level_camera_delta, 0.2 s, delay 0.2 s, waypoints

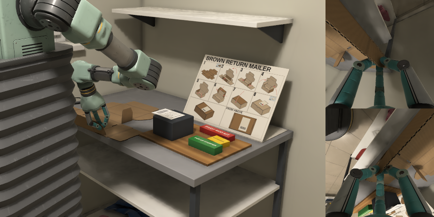R -237 542 1431, 22 95 23, 56 -32 77, 0, tips 0 -9 146, 6 5 144, -4 4 146. L -467 542 1638, 14 88 45, -67 42 -61, 0, tips 0 9 146, 5 -4 146, -5 -3 146. Base. Camera 592, 0 31 95, 100 -1 0

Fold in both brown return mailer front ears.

R484488539480397474522t500522486i477485481m525484477 L532488513500596538525t500479487i474516478m527516477 B500500500
